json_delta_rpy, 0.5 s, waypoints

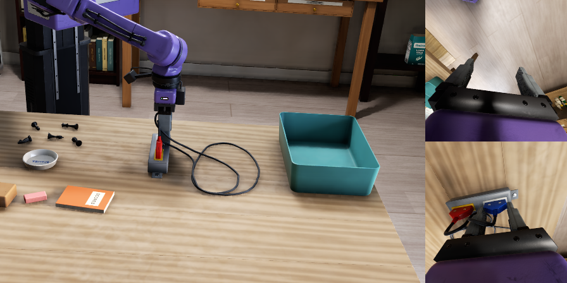R 656 -237 57, 1 1 -100, -66 75 0, 47. L 511 416 301, 0 0 -100, 0 100 0, 94. Camera 1604 -1210 736, -56 69 -46, 75 66 7

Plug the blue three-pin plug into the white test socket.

{"right": {"position": {"x": 0.4, "y": 1.1, "z": 0.8}, "rotation": {"roll": 0.0, "pitch": 0.5, "yaw": 0.1}, "grip": 0.64}, "left": {"position": {"x": 0.8, "y": -0.3, "z": 0.3}}}
